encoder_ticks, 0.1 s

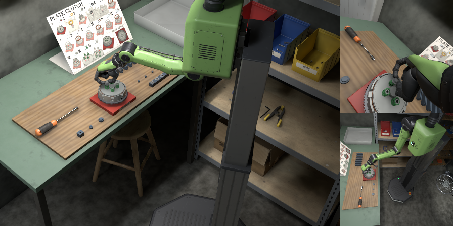R joints 2 7 98 -64 12, 503 -216 965, 0 0 -100, 99 -17 0, 0, tips 8 36 106, 27 55 108, 7 44 76, -10 41 67. Torso joints 931. Base. Camera -66 1304 2317, 13 -71 -69, -98 -21 4
2075,2132,3163,1319,2184,0,8,36,106,27,55,108,7,44,76,-10,41,67,931,0,0,2048

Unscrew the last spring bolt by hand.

2075,2132,3164,1320,2184,3,12,33,106,24,60,108,7,44,75,-10,41,67,931,0,0,2048
